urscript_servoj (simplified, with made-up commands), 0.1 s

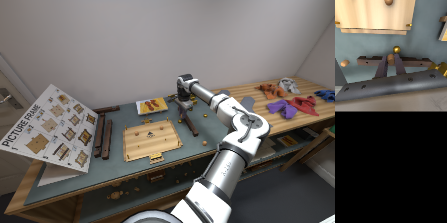R joints 67 98 -94 78 -82 89 -94, 773 -280 927, -1 0 -100, 97 26 -1, 20. Torso joints 629. Base. Camera 251 -26 1431, 74 -23 -64, -30 -96 0
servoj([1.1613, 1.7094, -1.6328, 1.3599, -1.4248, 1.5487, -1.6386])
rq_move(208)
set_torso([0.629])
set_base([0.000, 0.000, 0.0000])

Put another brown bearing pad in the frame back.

servoj([1.1598, 1.7084, -1.6334, 1.3566, -1.4247, 1.5489, -1.6405])
rq_move(254)
set_base([-0.028, 0.037, 0.0001])
